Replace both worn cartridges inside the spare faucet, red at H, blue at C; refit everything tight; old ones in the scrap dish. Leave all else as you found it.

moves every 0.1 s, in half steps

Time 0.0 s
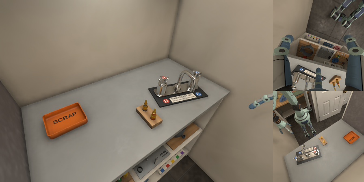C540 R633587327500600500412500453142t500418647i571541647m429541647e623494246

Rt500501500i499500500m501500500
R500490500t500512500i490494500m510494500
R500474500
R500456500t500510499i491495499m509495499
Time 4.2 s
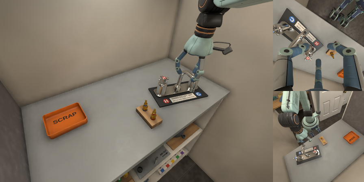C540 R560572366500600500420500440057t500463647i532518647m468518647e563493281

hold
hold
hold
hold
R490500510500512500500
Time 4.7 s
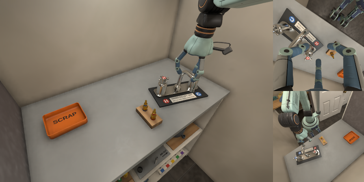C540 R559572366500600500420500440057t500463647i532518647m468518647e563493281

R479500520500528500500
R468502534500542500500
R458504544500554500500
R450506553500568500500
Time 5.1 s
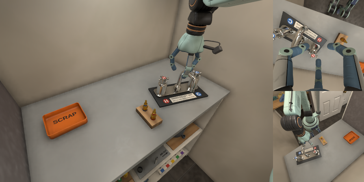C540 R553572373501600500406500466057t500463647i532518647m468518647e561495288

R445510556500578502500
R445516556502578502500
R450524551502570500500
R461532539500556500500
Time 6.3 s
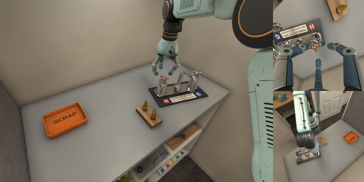C540 R537584389500600500410500543057t500463647i532518647m468518647e556505305

R506518509500498498500
R511536517500494498500
R509548514
R505550507502496500500
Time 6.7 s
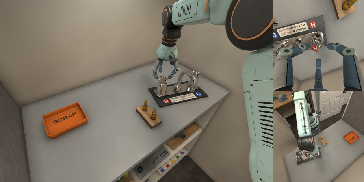C540 R539592391500600500409500540057t500463647i532518647m468518647e556508308

R502540502
R502522500t500505500i495498500m505498500
R500512500
Rt500505500i495497500m505497500
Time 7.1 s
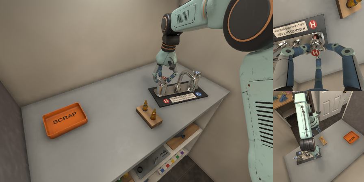C540 R539596391500600501408500540049t500467647i528516647m472516647e555508309

Rt500505500i496497500m504497500
R500500500t500505500i496497500m504497500
Rt500505500i495497500m505497500
Rt500502499i496498499m504498499
Rt500507497i490494496m510494496
Rt500512495i484491493m516491493
Rt500514495i483490492m517490492
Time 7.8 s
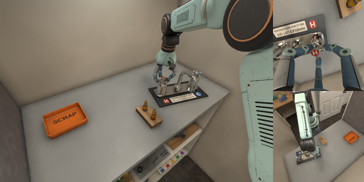C540 R539597391500600501408500540040t500472646i524514646m476514646e555509309

Rt500513495
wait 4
R502498500
hold
hold
R502486498
R502474498
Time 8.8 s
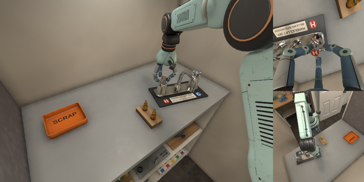C540 R539595391500600501408500540040t500472646i524514646m476514646e556508309

R502466500
R500464498
R491462494
R473468490498500500500
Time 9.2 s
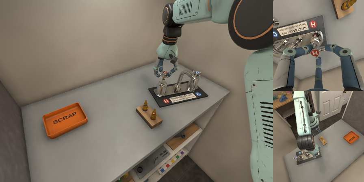C540 R538587391500600501408500540040t500472646i524514646m476514646e556507307

R447490481
R422512471
R409526466
R406534464
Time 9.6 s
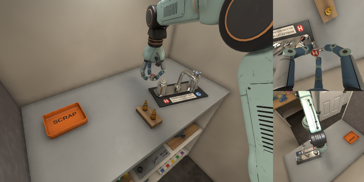C540 R521591384501600500408500540040t500472646i524514646m476514646e551507305

R409542464
R411548467
R415556468
R420562471
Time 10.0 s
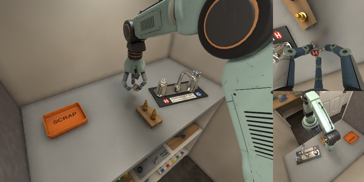C540 R502602377501600500408501540040t500472646i524514646m476514646e543510305

R439570477i485490493m515489493
R456572485
R477558491
R493538496
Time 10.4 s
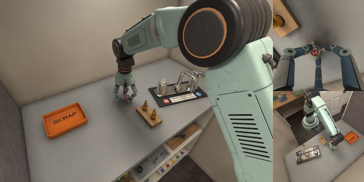C540 R494616374501600500408500540040t500472646i524514646m476514646e537515308

R502522500
R502516500
R500510500
R500504500
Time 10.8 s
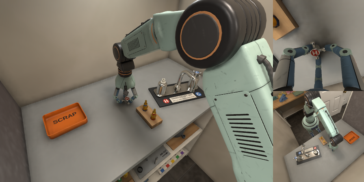C540 R494619374500600500408500540040t500472646i524514646m476514646e536516309

hold
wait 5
R500502500t500506498i492494497m508495497
Rt500501500i499500500m501500500
R500500500t500498500i502501500m498501500
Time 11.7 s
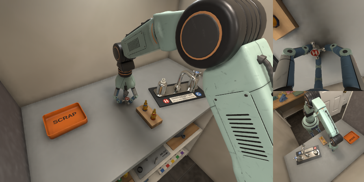C540 R494619374500600500408500540041t500471646i525514647m475514646e536516309

R500496500t500496500i503502500m496502500
R500482500t500494500i506503500m494503500
R502462500500502500500t500499500i496498500m504498500
R507448504500510500500t500499500i496498500m504498500
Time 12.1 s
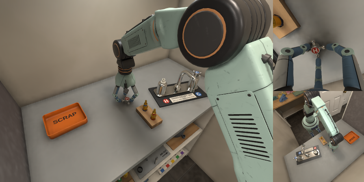C540 R494614374500600500408500540050t500466646i528516647m472516647e537515308

R517442506500522500500
R540434515500540500500i495497500m505497500
R561434521500558500500
R576436526500578500500t500503500i497498499m503498499
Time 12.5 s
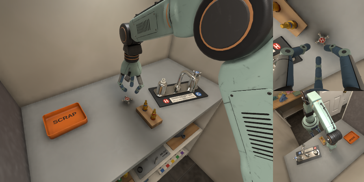C540 R502601377500600500424500565040t500466646i522512647m478513647e543510305

R584440528500594500500t500509498i491495496m509495496
R588446529498604500500t500510500i499500500m501499500
R590452529498608500500t500502499i496498499m504498499
R591456532500604498500t500505498i492495497m508495497
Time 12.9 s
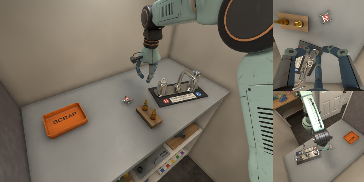C540 R521589383500600500490500599028t500474646i517510645m482510645e551506304

R591462532500598498500t500500501i501500500m500500501
R584476528500584500500t500505500i497498499m503498499
R568492525500564500500t500500502i507504503m493504503
R542506515500542498500t500501501
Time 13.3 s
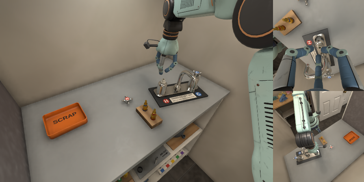C540 R539583390500600500550500587022t500477646i515508645m485508645e556506306

R517516506498524498500m495503502
R504516501500512500500
R500510502
R500504500
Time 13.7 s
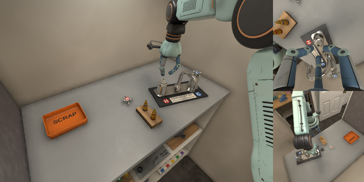C540 R541586391500600500560500580029t500477647i520511646m480511647e557506307

hold
hold
R498518500
R498536500500500498500
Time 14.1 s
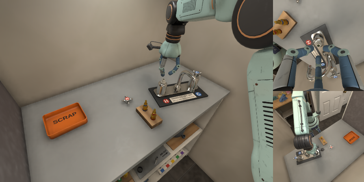C540 R541587390500600500560500580029t500477647i520511647m480511647e557506307

R498544502
R500544502t500505500i496498500m505498500
R500534500
R500522500t500506500i496498500m505497500
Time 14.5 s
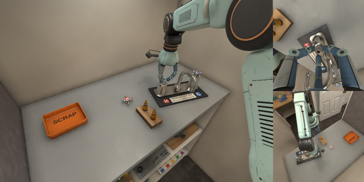C540 R541596391501600500560500580023t500481647i517510647m483510647e556508309

R500510500t500505500i496497500m505497500
Rt500505500i496497500m505497500
Rt500505500i496497500m505497500
Ri495498500m501499500
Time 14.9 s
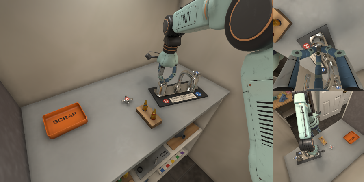C540 R541598391501600500560500580013t500486647i513507647m487508648e556508309

Rt500500499i495498500m500500499
Rt500503499i498499499m504497498
Rt500509496i491495495m513492494
Rt500515493i486491490m519489489
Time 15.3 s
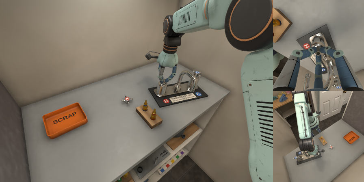C540 R541598391501600500560500580010t500487647i511506647m488507648e556508309

Ri485492491
R500500500
R500498500
R500486500i486492491
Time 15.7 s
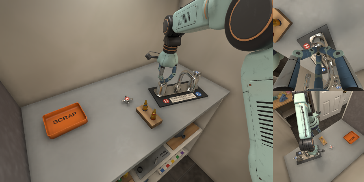C540 R541597390501600500560500580009t500488647i510506646m489507647e556508309

R500470500
R500460500500502500500t500515492i484491489m519488487
R496452501500508500500t500516491i482490488m521486486
R480464506500524500500t500518490i480489486m523485484
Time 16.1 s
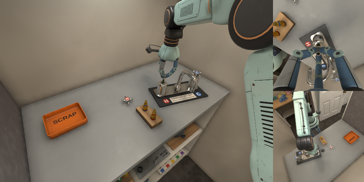C540 R540589391501600500564500577009t500488647i510506646m489507647e556507307

R458488514500542500500
R432520522500562500500t500515492i484490489m520487487
R415542527500580500500t500516491i483490488m521487486
R410558528500590500500t500518490i481489487m523485484
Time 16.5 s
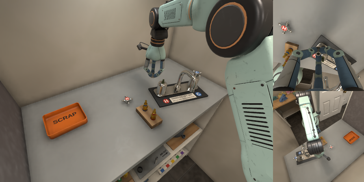C540 R525594396501600499593499536009t500488647i510506646m489507647e551513313

R414566529500590502500
R421574526502580502500
R432578522502564500500
R458572514502540500500
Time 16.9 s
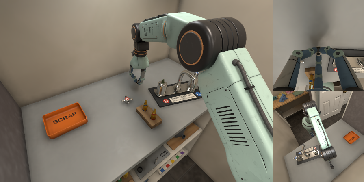C540 R509610401501600499598499483008t500488647i510506646m489507647e542526322

R480564506500524500500
R496542501
R500526500
R500512500502500502500
